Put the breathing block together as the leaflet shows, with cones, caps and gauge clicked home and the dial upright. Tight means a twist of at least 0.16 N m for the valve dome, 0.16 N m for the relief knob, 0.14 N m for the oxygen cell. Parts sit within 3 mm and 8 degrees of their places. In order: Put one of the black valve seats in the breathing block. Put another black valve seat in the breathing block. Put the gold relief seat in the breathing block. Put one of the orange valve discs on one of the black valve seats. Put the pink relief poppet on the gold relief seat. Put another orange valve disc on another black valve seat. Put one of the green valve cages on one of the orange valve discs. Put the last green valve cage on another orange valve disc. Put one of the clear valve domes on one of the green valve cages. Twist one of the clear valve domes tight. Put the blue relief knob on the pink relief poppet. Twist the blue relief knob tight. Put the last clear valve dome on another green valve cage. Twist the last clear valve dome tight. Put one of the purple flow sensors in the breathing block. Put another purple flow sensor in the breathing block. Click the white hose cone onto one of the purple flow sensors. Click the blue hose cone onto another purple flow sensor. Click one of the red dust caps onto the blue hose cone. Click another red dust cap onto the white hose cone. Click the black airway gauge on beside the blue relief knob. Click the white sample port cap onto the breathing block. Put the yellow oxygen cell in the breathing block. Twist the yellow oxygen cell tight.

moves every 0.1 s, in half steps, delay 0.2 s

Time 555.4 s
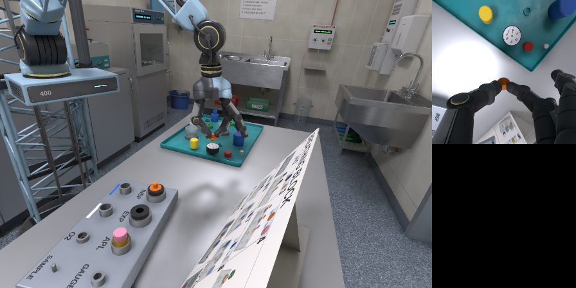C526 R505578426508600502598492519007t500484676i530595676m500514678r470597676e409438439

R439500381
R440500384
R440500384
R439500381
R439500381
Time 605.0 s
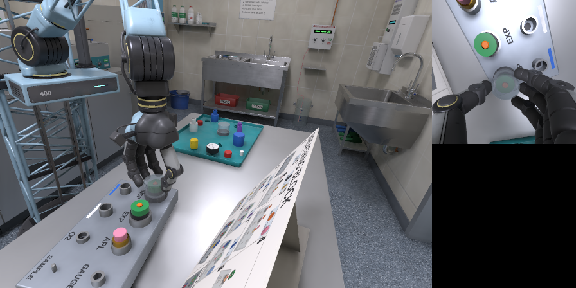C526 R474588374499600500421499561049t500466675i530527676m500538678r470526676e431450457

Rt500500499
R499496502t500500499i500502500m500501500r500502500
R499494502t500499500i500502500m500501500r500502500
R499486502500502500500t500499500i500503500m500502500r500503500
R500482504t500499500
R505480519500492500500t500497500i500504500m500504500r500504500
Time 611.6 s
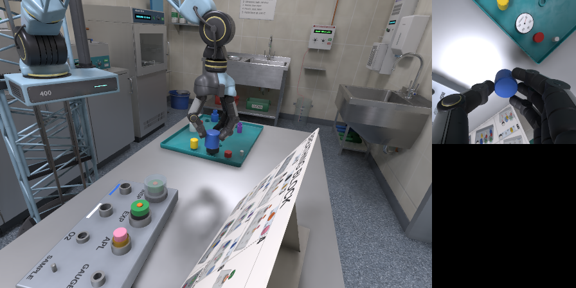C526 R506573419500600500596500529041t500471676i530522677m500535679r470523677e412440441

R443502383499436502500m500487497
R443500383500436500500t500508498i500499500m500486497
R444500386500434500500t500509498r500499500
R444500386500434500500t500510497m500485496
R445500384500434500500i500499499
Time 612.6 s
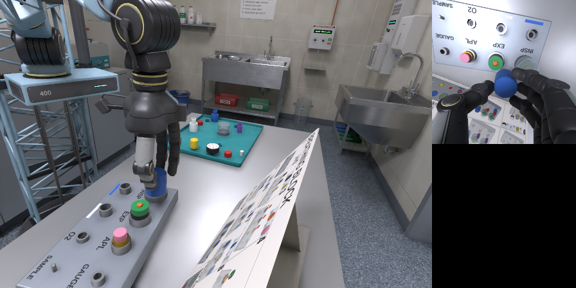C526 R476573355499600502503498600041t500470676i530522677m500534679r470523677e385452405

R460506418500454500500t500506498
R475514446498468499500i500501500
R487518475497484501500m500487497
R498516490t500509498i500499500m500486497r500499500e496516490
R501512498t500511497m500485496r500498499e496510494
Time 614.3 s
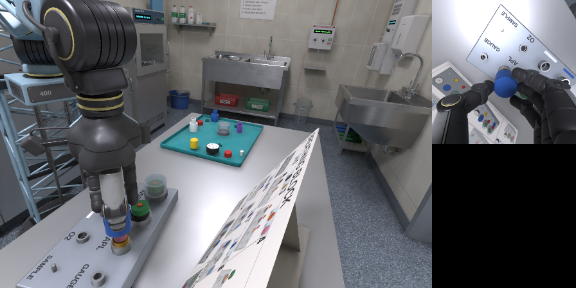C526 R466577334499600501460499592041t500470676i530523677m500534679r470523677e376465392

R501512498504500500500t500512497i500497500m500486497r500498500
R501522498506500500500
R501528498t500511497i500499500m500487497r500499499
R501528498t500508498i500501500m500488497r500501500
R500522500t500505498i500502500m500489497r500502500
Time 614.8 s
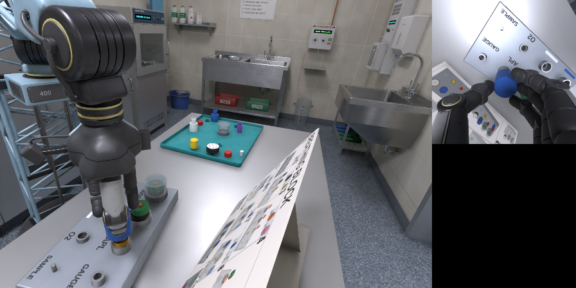C526 R466580334499600504460496592041t500470676i530521677m500534679r470522677e376467391

R500516500t500504499i500503501m500490498r500503501
R500512500t500504499
R500508500t500506498i500501500m500488497r500501500
Rt500508498i500499500m500487497r500499500
hold
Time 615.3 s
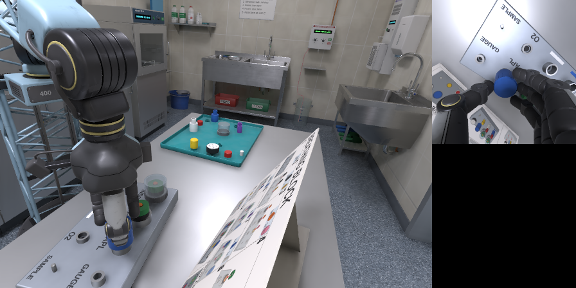C526 R466585334499600504460496592041t500469676i530524678m500534679r470524677e377470389

Rt500510497i500498499m500486497r500498499
hold
R500502500t500509498m500488498
R500504500t500506499i500502501r500502501
R500506500t500504499i500503501m500489498r500503501
R500506500
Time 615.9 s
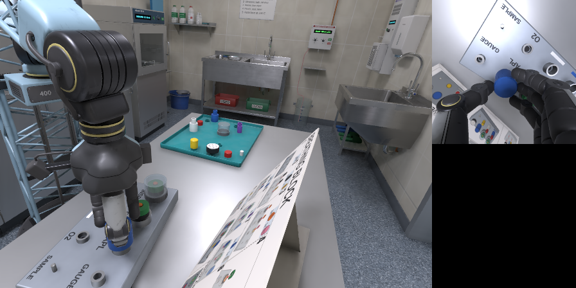C526 R466586333499600504460496592041t500470676i530522676m500534679r470522677e377470389

R499504502500516500500t500504499m500491498
R498502499500546500500m500490497
R496502498500572500500m500489497
R496500498500588500500t500506499
R496500500499596502500t500508498i500499500m500488498r500499500
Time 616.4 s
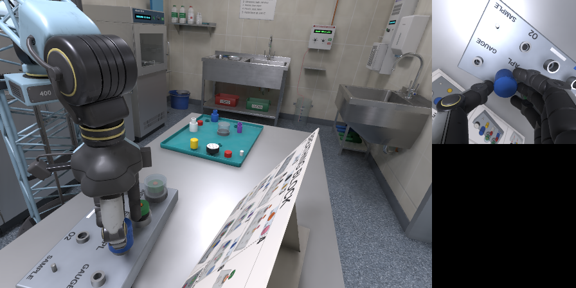C526 R466587334499600504474496596041t500469676i530524677m500534679r470525677e378470390

R497500501499598502500t500509497i500498499m500486497r500498499
R497500501500598500500t500510497i500497499r500497499
R497500503500596500500t500511497
R497500503500596500500m500485497r500498500
R497500503500598500500
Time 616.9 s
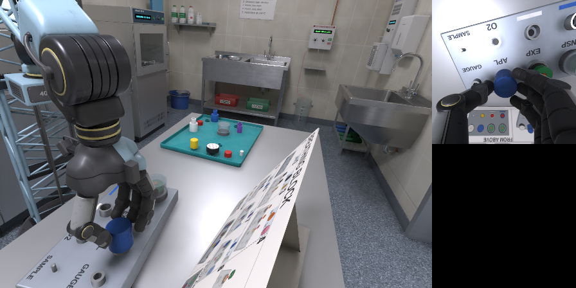C526 R465587334501600503547497588041t500470676i530523677m500534679r470524677e383464395

R498500504500598500500m500486497e522482524
R498500504500598500500t500509498m500487497
R500500504500596500500t500508498m500488497r500501500
R500500504500596500500t500507498i500501500
R502500505500598500500t500506498r500502500
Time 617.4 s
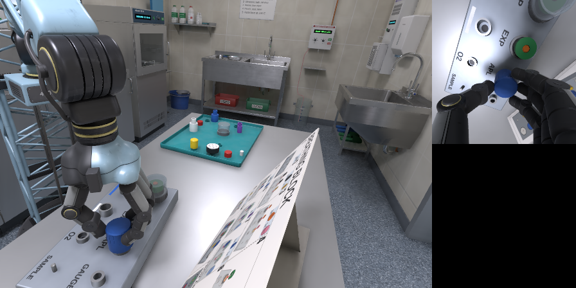C526 R464587334503600501598496520040t500470676i530522676m500534679r470521677e389458402

R502500505500598500500
R502500505499598502500m500487497
R503500503499596502500t500510497i500499500m500485496r500499500
R503500503500596500500t500512497i500498500m500484496r500498500
R503500503500598500500
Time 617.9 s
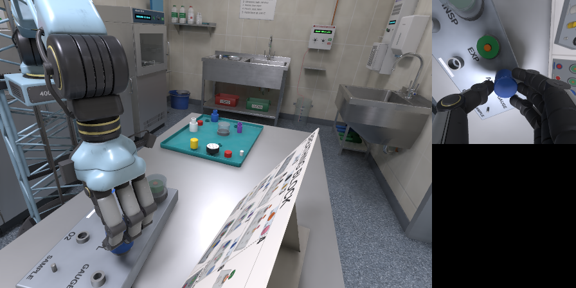C526 R464587335502600498572497431041t500470676i530522677m500534679r470523677e399455410

R504500502500598500500
R506500502500596500500t500510497m500487497
R504500500500596500500t500508498i500501500r500501500
R504500500500598500500t500507498i500502500m500488497
R504500500500598500500t500506499r500502501
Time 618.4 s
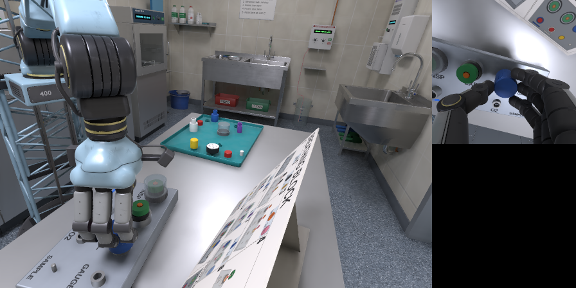C526 R465588335500600497502497400040t500471676i530521676m500534679r470521677e409456418

R503500497500598500500
R503500497500596500500m500486497r500501500
R503500497500596500500t500507498
R503500497500598500500m500488498
R502500496500596500500t500505498m500491498
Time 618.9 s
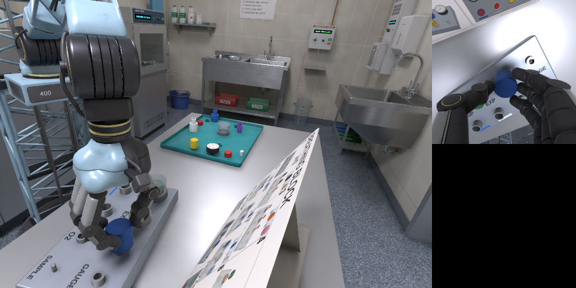C526 R466588335497600499419497442041t500470676i530522677m500534679r470523677e419460424

R502502496499588502500t500502499m500497499
R501500498501574503500t500499500m500500499
R501500498500544500500i500501500m500501500r500501500
Rt500499500i500502500r500502500
R498500499500502500500t500498500i500502500m500501500
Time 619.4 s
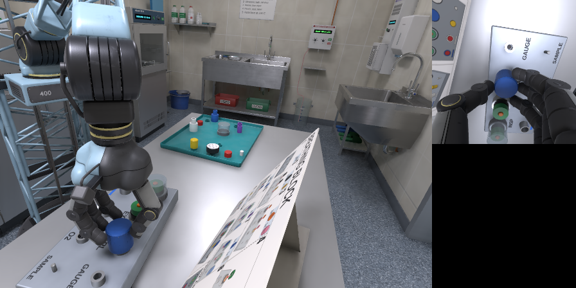C526 R466588334496600501402496518043t500470676i530522677m500536679r470523677e427465428

Rt500496500i500504500m500502500r500504500
Rt500493500i500509501m500505500r500509501
Rt500493500i500510501r500510501
Ri500509501m500502499r500508501
hold
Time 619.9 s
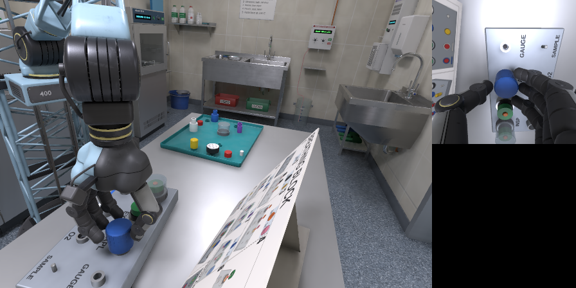C526 R466588334496600502403496525050t500466676i530527677m500539679r470528677e427465428

Rm500498499
R498500499m500498500
Rm500497500r500501500
Rm500497500
hold
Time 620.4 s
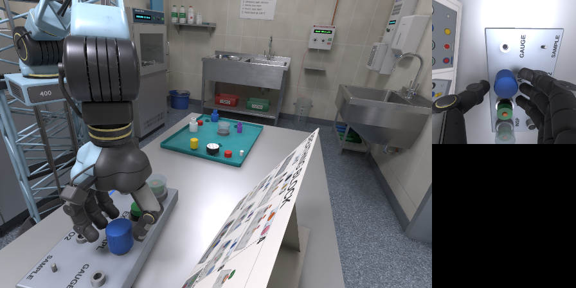C526 R466588334496600501403496525055t500461676i530536678m500540678r470536678e427465428

R499498502500496500500
R499492502500488500500
R499490502500468500500
R499490502501444498500
R499494502501424498500
R497494501499412497500
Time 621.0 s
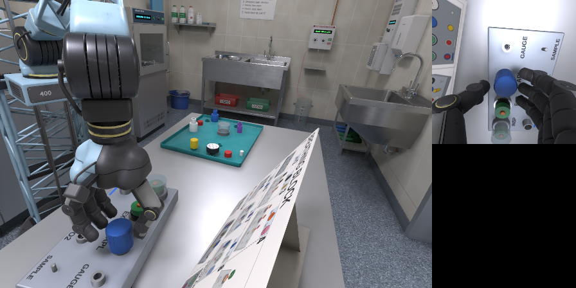C526 R466587334496600501401496514053t500461676i530536678m500537678r470536678e426464428

R497498501499406497500
R497498501501404498500
R497500501503404499500
R497500501503406499500
R497500501503406499500
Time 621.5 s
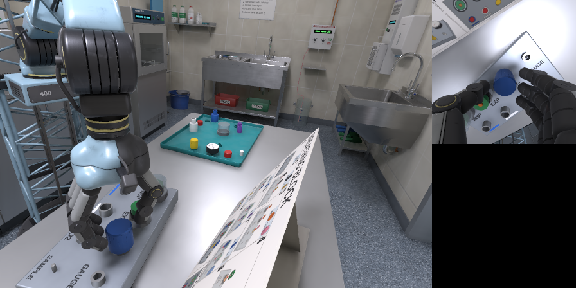C526 R466586335498600499415497448053t500461676i530536678m500537678r470536678e418459424

R497498501501404498500
R498498499501402498500e457492469
R498498499503402499500
R496500498502402501500
R498502499500402500500
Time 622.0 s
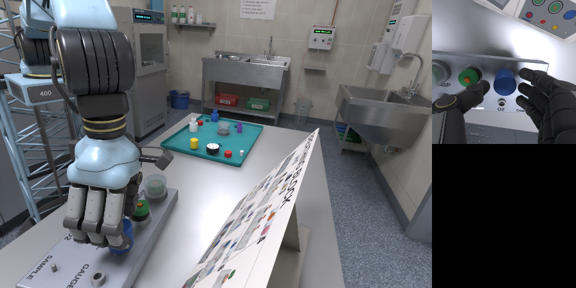C526 R465586335499600500493500400053t500461676i530536678m500537678r470536678e409456417

R498500499500400500500
R498498499500400500500
R498500499502402501500
R500500500502402501500
R499500497501400498500
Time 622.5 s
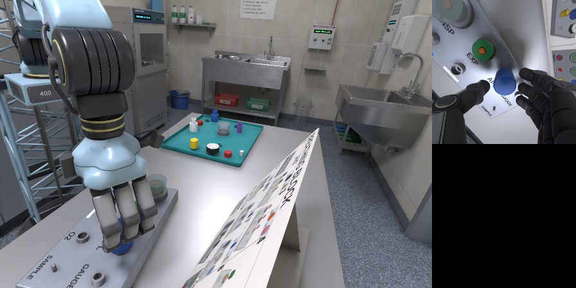C526 R465586335499600500574500432053t500461676i530536678m500537678r470536678e400456410

R499500497501400498500
R499500497500402500500
R501500498500402500500
R500500500500400500500
R498502499500404500500
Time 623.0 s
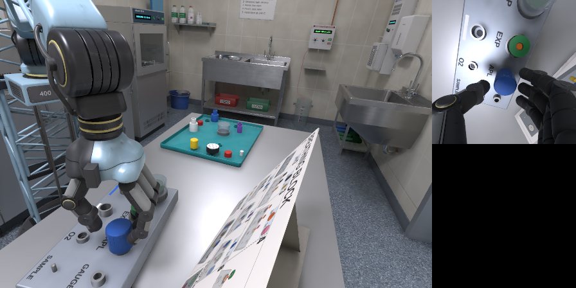C526 R465586334500600500600500507053t500461676i530536678m500537678r470536678e392458404

R501506498500412500500
R503508499500432500500t500504500i500497500m500497500r500496500
R500508500500456500500t500506500i500494500m500493500r500495500
R501508503500476500500i500496500m500490500r500495500
Rt500506500i500496500m500501500r500495500
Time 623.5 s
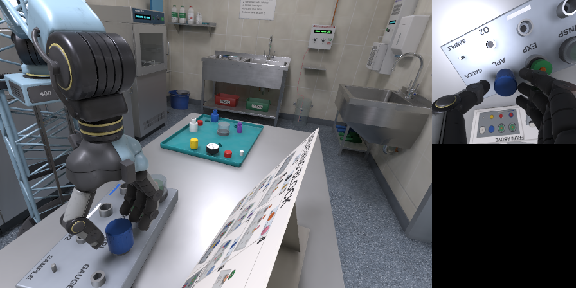C526 R465587334500600500558500581052t500462676i530536678m500537678r470536678e386462398

Rt500506500i500496500r500495500
Rt500501500r500496500
Rt500503499i500501500m500497500r500499500
R500500500500516500500t500508497i500498499m500493499r500498499
R500500500500544500500t500514495i500495498m500490498r500495498
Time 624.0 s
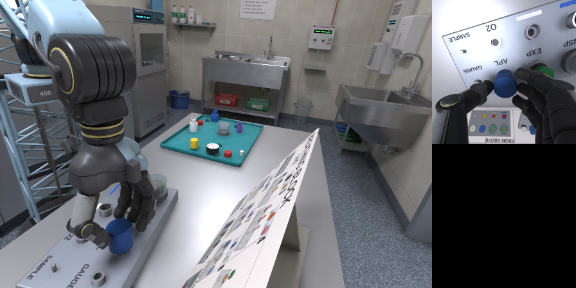C526 R465587334500600500549500587044t500468676i530529678m500536678r470528678e385463397

R499500502500572500500t500515495m500490498r500494498
R501500503500588500500t500514496i500495499m500488498r500495499
R501498503500594500500e523488518
R501498503500596500500m500487498r500498500
R501500503500598500500
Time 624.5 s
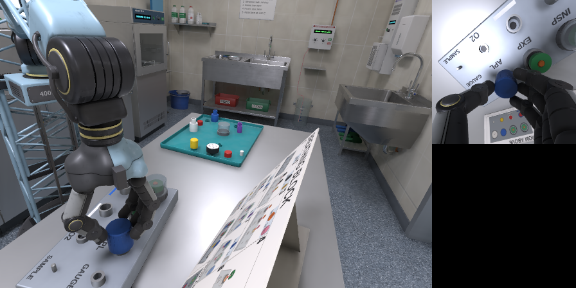C526 R465588334500600500577500564041t500471675i530524676m500535678r470523676e389461400

R503500503500598500500t500513496i500499500m500486497r500499500
R504500502499596502500
R504500502499596502500t500514496
R504500500499598502500
R504498500498600499500
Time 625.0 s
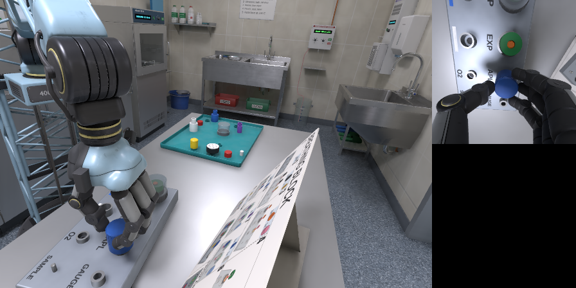C526 R464588335500600501597500475040t500472675i530522676m500535678r470520676e396458406

R504500500500602500500
R505500498500602500500
R503500497499602502500
R503498497499602502500
R503500497500600500500
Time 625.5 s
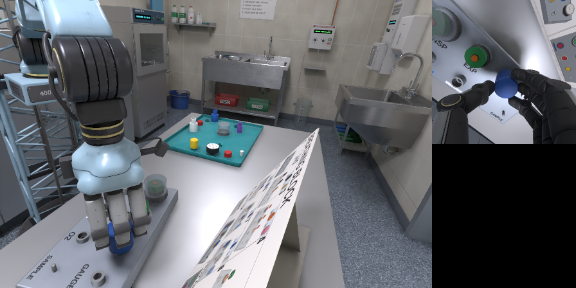C526 R465588335500600501541501409040t500471675i530522676m500535678r470520676e404457412

R502500496500600500500t500513496
R502500496500602500500
R502500496499602502500
R500500496499598502500
R500500496500596500500t500512496
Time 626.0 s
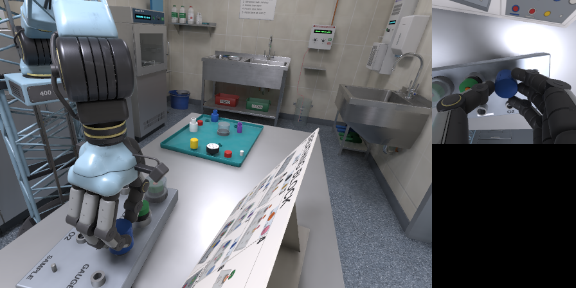C526 R466588335500600501453501412040t500471675i530522676m500535678r470520676e413458419

R498500495500598500500
R497500497500598500500
R497500497499592502500t500507498m500493499
R496500498499582502500t500501500m500499500
R496500498500562500500t500499500i500501500m500501500r500501500
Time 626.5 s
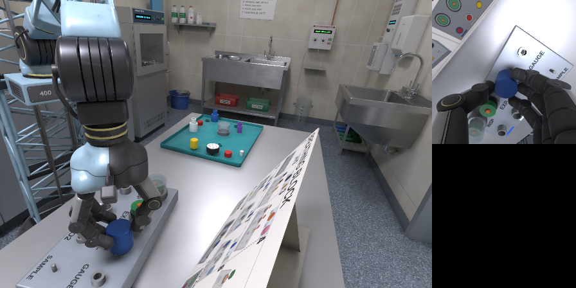C526 R466588335500600501402500480041t500471675i530522676m500535678r470520676e422461425

R496500498500532500500
R498500499500510500500i500502500m500501500r500502500
Rt500500499i500502500m500502500r500502500
Rt500496499i500505500m500505500r500505500
Rt500492500i500511501m500506500r500512501
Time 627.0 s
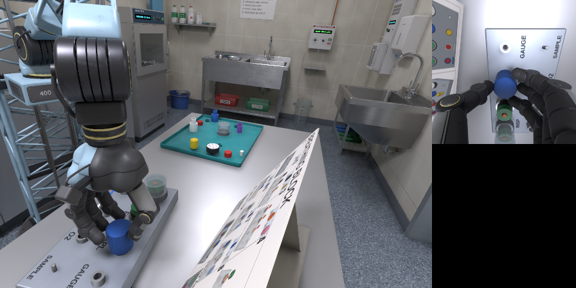C526 R466588334500600500403499525044t500469676i530522676m500536679r470521676e426463428

Rt500492500i500511502m500504500r500512502
Rt500495501i500508502m500501500r500510502
R499498502500496500500m500499500r500505501
R499492502500488500500t500500501i500502500m500498499
R500490500500470500500t500501500i500502500m500497500
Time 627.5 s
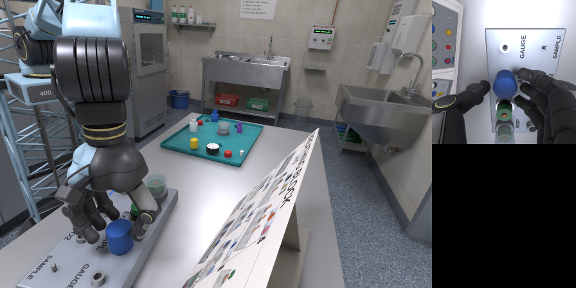C526 R466588334499600500403499525056t500462675i530533677m500541678r470533678e426463428

R500490500500446500500m500497500r500501500
R499494502500424500500m500497500
R497496501500410500500
R499498502500404500500
R500500500500402500500
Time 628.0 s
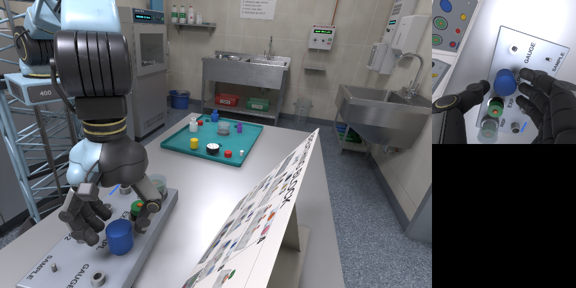C526 R466586334499600500400499497054t500461676i530536678m500538678r470536678e422461426

R499500502500400500500
R497500501500400500500
R497500501501402498500
R497498501501402498500
R498498499500402500500
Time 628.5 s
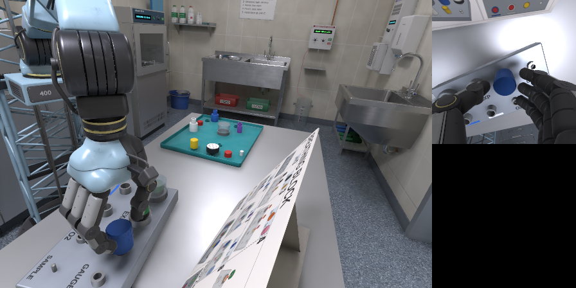C526 R465586335499600500446499416052t500461676i530536678m500537678r470536678e414458421

R498498499500400500500
R500500500502400501500
R498500499500402500500
R498500499500402500500
R497500501500400500500e460504470
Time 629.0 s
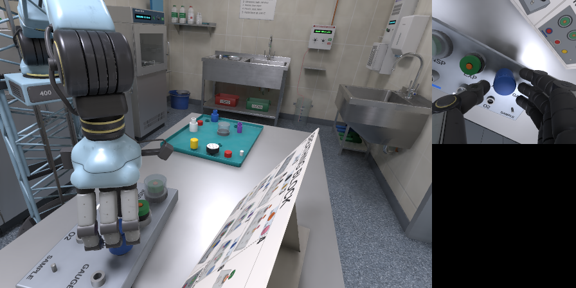C526 R465586335500600500524500403052t500461676i530536678m500537678r470536678e406456414

R498500499500400500500
R497500497500402500500
R501500498500402500500
R501500498502402501500
R499500497502400501500
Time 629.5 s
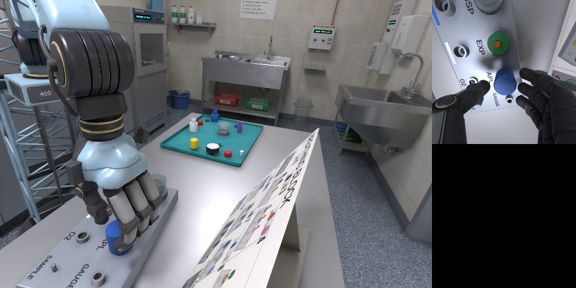C526 R465586334500600500594500466052t500461676i530536678m500537678r470536678e397457407

R501500498500400500500
R500502500500402500500
R500504500500408500500
R501506498500414500500t500501500r500499500
R501508498500434500500t500504500i500496500m500496500r500496500
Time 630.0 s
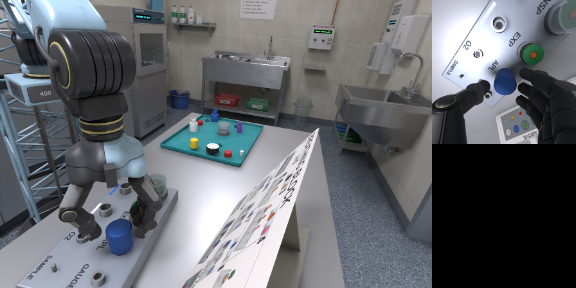C526 R465586334499600500590500544052t500461676i530536678m500537678r470536678e389460401

R500510500500460500500t500505500i500493500m500492500r500495500
R499508502500480500500t500505500i500491500m500495500r500495500
Rt500505500i500496500m500501500r500495500
Rt500505500i500496500r500495500
Rt500503499i500499500m500497499r500499500
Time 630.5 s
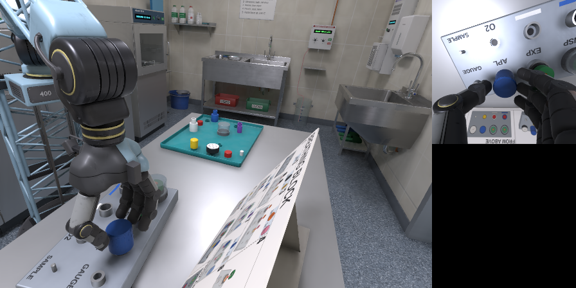C526 R465588334500600500550500586046t500465676i530532678m500534678r470533678e385463397

Rt500508497i500497499m500492498r500497499
R500500500500522500500t500513495i500495498m500489498r500495498
R500500500500552500500t500514495i500494498
R501498503500576500500t500513496i500495499m500488498r500495499
R501498503500588500500m500487498
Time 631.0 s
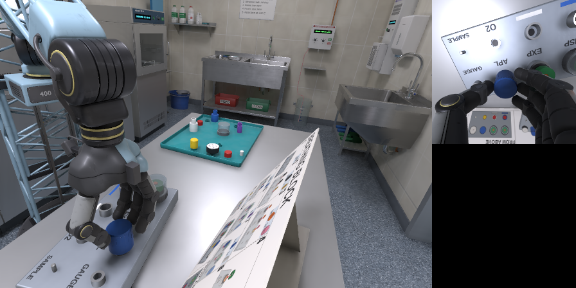C526 R465588334500600500550500587042t500470675i530527677m500535678r470528678e386463397

R501498503500596500500i500498500
R503498503500598500500t500513497m500486497
R503498503500598500500i500499500r500499500
R504498502498598499500i500499500
R504500502499600502500
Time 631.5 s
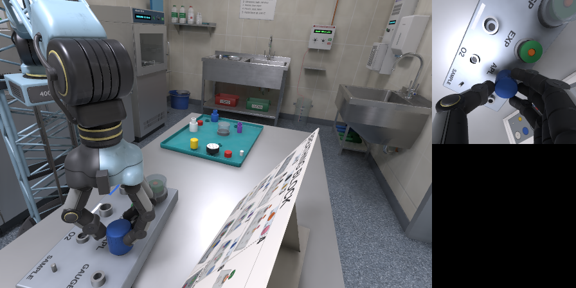C526 R464588334500600501597500523041t500471675i530521676m500535678r470522676e392460403

R504500502499600502500e530496521
R504500500500600500500
R503498499498602499500
R504500500500602500500
R503500497500600500500
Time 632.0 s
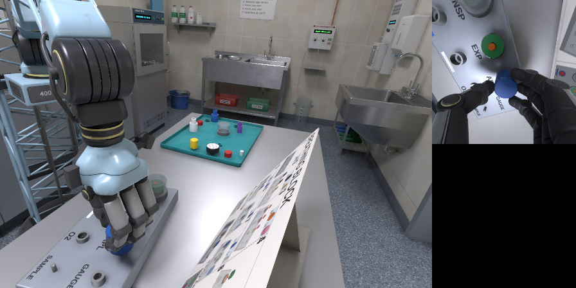C526 R464588335500600501579501439040t500471675i530520676m500535678r470521676e400458409

R503500497500600500500t500512496i500501500r500501500
R503500497499602502500
R502500496499602502500
R502500496500602500500
R502500496500600500500t500513496i500499500r500499500
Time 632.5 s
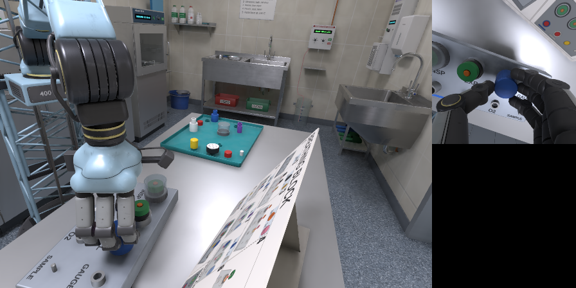C526 R465589335500600501509501400040t500471675i530520676m500535678r470521676e409458415

R500500496499600502500
R500500496499598502500t500514496i500498500m500486497r500498500
R499500497500598500500
R497500497500598500500t500513496
R497500497499598502500t500511497i500501500m500487498r500501500
